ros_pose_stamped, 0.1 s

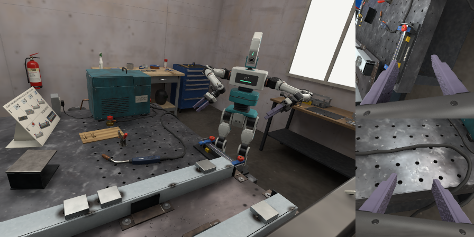R 678 -258 169, 52 -54 -66, -73 -69 0, 70. L 649 273 247, 58 -61 -54, -74 -12 -66, 66. Base. Camera 2135 288 719, -83 -40 -39, -47 88 10
right_pose: {position: {x: 0.6783, y: -0.2583, z: 0.1689}, orientation: {x: 0.837, y: -0.362, z: 0.378, w: 0.161}}
right_gripper: {position: 0.0704}
left_pose: {position: {x: 0.6493, y: 0.2728, z: 0.2466}, orientation: {x: -0.576, y: 0.663, z: -0.478, w: 0.023}}
left_gripper: {position: 0.0664}
base: {forward: 0.0000, left: 0.0000, turn_left: 0.000}

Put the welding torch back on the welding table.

right_pose: {position: {x: 0.6792, y: -0.2584, z: 0.1680}, orientation: {x: 0.837, y: -0.362, z: 0.377, w: 0.161}}
left_pose: {position: {x: 0.6504, y: 0.2729, z: 0.2454}, orientation: {x: -0.576, y: 0.663, z: -0.478, w: 0.022}}
base: {forward: 0.0001, left: 0.0000, turn_left: -0.001}
